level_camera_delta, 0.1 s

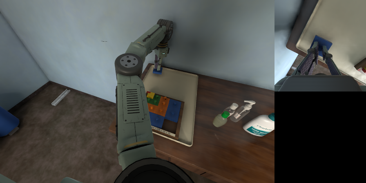R 140 458 658, 0 100 1, 21 1 -98, 11. Base. Camera 517, 0 73 69, 100 0 0

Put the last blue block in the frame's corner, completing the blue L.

R501474458499502500497 B500500500
